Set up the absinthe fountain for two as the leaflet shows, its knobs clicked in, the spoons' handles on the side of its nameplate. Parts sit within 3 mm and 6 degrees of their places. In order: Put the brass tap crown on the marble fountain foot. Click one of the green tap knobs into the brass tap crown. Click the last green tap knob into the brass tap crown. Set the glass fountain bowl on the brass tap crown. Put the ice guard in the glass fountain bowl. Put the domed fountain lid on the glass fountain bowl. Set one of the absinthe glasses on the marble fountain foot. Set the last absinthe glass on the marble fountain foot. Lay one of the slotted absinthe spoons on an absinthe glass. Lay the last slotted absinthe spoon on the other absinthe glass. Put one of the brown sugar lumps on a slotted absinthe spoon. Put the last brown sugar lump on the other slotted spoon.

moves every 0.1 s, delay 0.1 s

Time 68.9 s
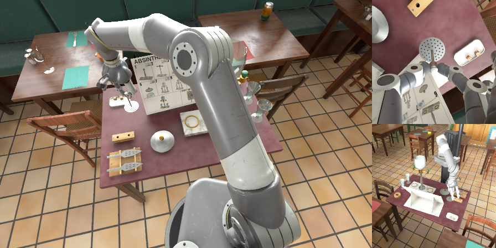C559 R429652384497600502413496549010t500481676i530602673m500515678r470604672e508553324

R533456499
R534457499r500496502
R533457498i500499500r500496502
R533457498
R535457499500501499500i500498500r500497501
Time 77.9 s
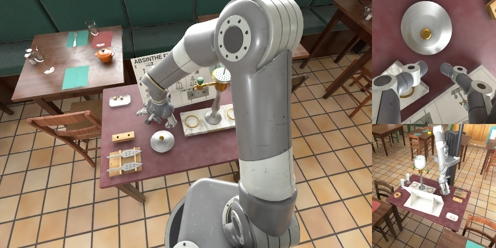C559 R472678361497600502413497550021t500477676i530625657m500521678r470624657e526538315

hold
R500500500
B499500500
B490500500
B477500500
B468500500
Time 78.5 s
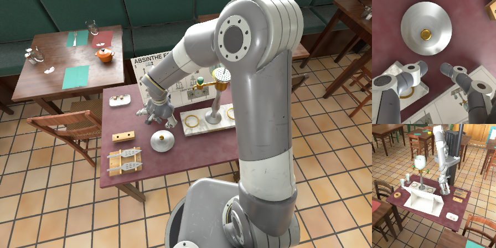C559 R471678360497600502413496550021t500477676i530625657m500521678r470624657e526538314

B468500500
B479500500
hold
hold
hold
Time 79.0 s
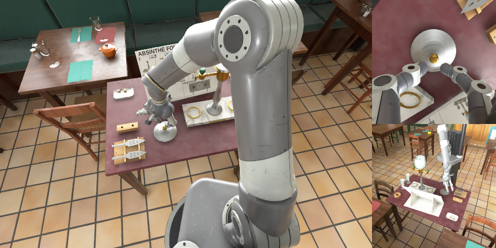C559 R471677361497600502413496550021t500477676i530625657m500521678r470624657e526537315

hold
hold
hold
R500506501
R500512501
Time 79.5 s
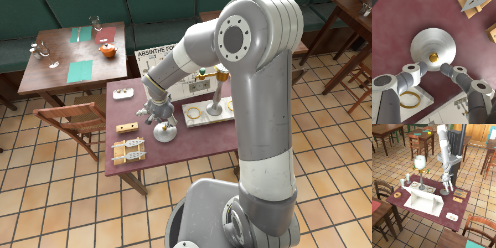C559 R471678360497600502413496550021t500477676i530625657m500521678r470624657e526538315

R501513502
R501511502
hold
R500501500
hold
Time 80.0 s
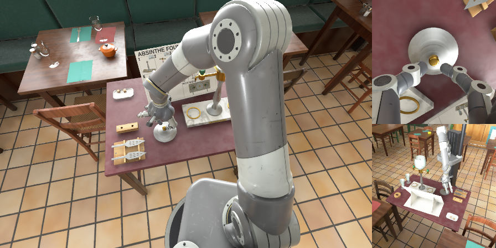C559 R472683361497600502413497550021t500477676i530625657m500521678r470624657e524541318

hold
R500509499t500495500m500505500
R500517499t500494500m500506500
R499518500
R499514500
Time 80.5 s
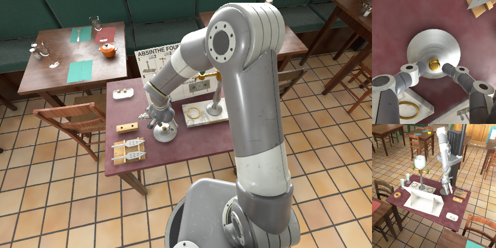C559 R472688361497600502413497550030t500472676i530625657m500526678r470624657e523542319

R500508499
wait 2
Rt500504500m500496500
Rt500505500
Rt500505500m500496500
Rt500505500m500496500
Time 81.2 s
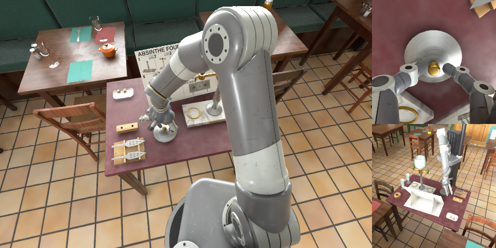C559 R471691361497600502413496550028t500473676i530625657m500525678r470624657e522545321

Rt500505500m500496500
Rt500505500m500496500
Rt500505500m500496500
Rt500501500m500499500
Rt500507497i500497503m500489496r500498501
Rt500514494i500494505m500478491r500495504
R500499500t500519492i500493506m500472487r500493506
